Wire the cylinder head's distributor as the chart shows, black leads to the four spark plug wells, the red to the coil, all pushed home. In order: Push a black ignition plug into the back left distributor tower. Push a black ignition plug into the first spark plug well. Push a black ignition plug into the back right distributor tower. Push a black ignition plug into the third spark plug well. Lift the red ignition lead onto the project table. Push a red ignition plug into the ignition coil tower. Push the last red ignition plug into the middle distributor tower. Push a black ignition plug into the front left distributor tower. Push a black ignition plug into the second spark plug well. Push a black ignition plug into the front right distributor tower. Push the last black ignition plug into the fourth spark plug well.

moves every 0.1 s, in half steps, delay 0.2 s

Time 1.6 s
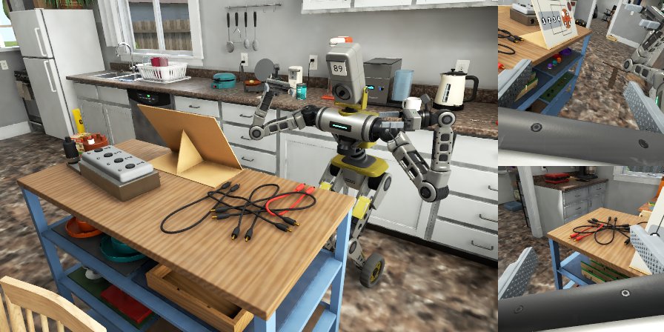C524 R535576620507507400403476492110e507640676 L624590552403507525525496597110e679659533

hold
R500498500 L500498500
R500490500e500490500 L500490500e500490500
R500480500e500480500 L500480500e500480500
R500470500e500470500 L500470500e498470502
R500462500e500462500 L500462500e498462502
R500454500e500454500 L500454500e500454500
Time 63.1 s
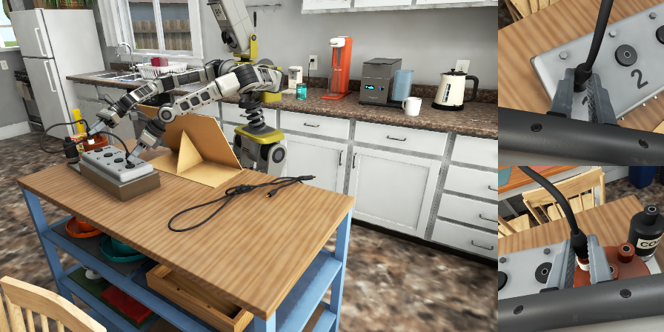C524 R331602568440543433425500566017e389570672 L392610515431572488483500599017e496545534

R496544502507502493500 L506544499503500490500
R494548503 L506546499503500488500
R494544503507502493500 L506542499503500488500
R494546503 L506542499
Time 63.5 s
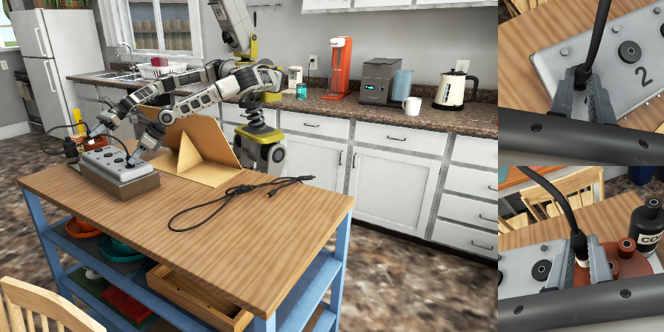C524 R331605568440544433426500567017e390572671 L392612514432572489484499599017e495548534

R494544503 L506540501
R496530502506500495500 L504528502503500492500
R498514500504500498500 L502514502501500494500
R500504500502500500500 L500504502502500498500
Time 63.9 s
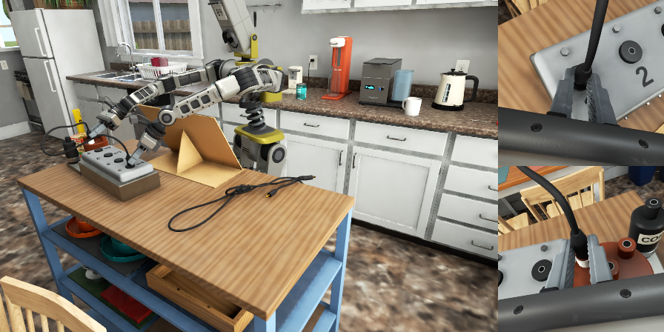C524 R331605568440544433426500567017e390572670 L392612514432572489484500599016e495548534

R502494500 L498496504500500500500
R502492500500500500500 L498494504
hold
hold
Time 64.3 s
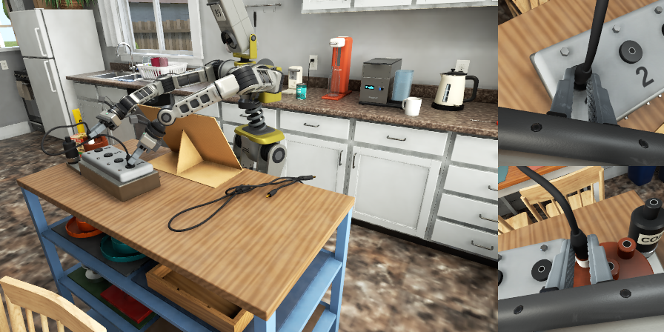C524 R331605568440545433426500567017e390572672 L392612514432573489483500599016e495547534

R502496500500500502510 L498498502500500500510
R502498500500500500508 L500498500500500500509
R505502508 L510496499
R511496513e494492521 L518488500e525500490
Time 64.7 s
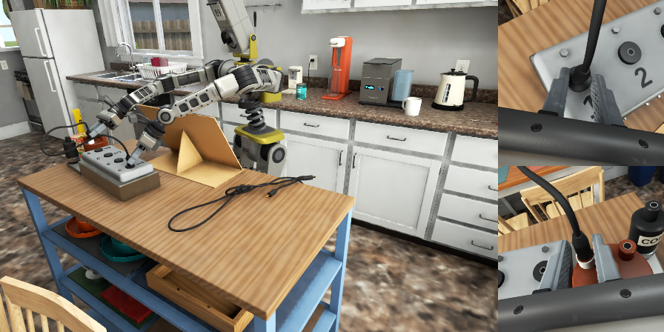C524 R331604568440544433426500567027e390571672 L392612515433573488483500599026e495546534

R520478524e489486535 L533468505e543490486
R529462532e488482545 L547452508e555478485
R531444533e488472545 L557436509e571476486
R529428530502500498500 L565428510e579478487
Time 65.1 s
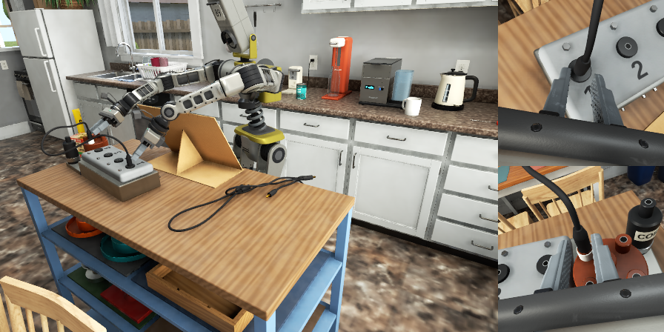C524 R334601572440545433426500567025e388570676 L397607515433573488483500599025e500545533

R526416526 L571424510
R526408522502500498500 L573422512
R524408524504500498500 L573420514
R524406524504500498500 L572422516
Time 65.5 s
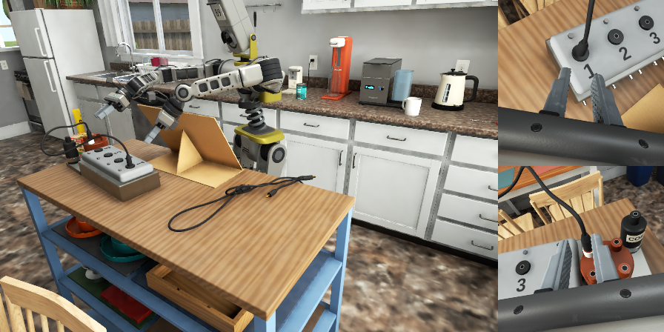C524 R341585578440545434426500567025e386562685 L411592517432573488483500599025e517540530

R526410524504500498500 L561428529502498496500
R533416527504500496503 L544436546501494494503
R543432536504498496500e505458530 L522446570503492492500e507460515
R556450545506498495500e505466538 L508454588503488490500
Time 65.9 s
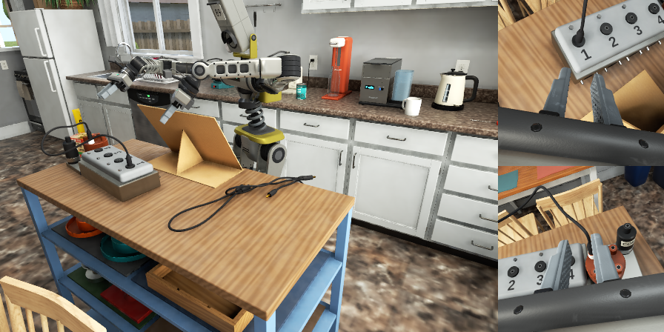C524 R346565583441548435426500567025e386553689 L425575522433573488482500598025e533537531

R567466554507500493500e506474544 L501458598503486488500
R575476558507500493500e508478543 L499460600503486488500
R577480557507500493500e508482543 L497462597503486488500
R577480557507500491503e510480539 L498466589503486490503
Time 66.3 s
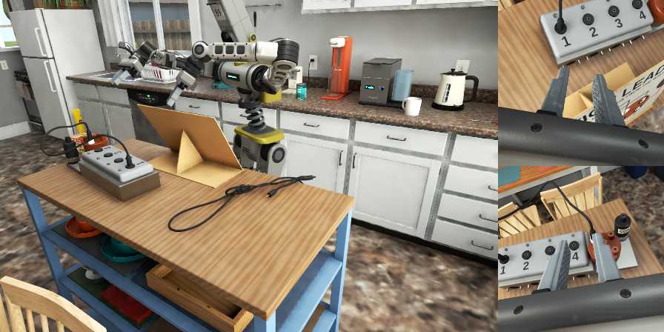C524 R359555594444553437425500566028e387545697 L427565541440578484473500596028e531527535

R575480558507500491500e511478537 L498474568503490492500
R571484552507498493500 L500484544503494494500
R554488537506498495500 L500490520
R534492525504500496500 L499498506
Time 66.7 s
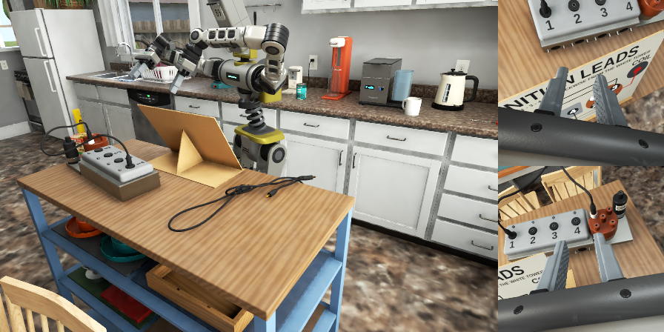C524 R375550606447559439425500566031e389541706 L426559558447583480465500594031e523515542

R517496511
hold
R500502500
hold
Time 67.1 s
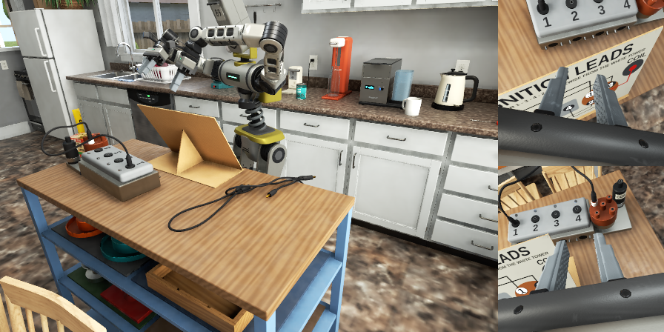C524 R382549611448561440425500566031e391539709 L426558560448583480464500593031e521514543

B499500500
B493500497
B483500491
B471500484
L504496504 B459501479
B449501474
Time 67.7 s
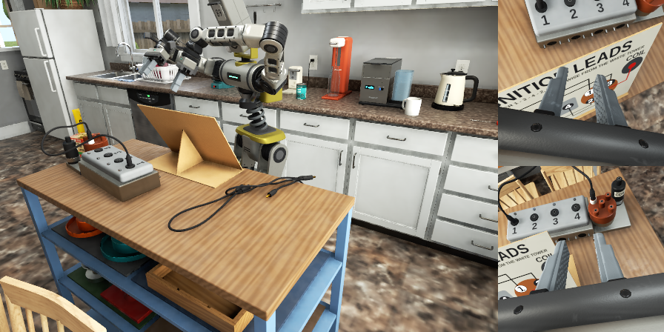C524 R383549614448562441425500567031e394539712 L427559562448583481465499594031e523514545

L502498502 B442502470
R502498502 B437502468
B435502467
B435502466
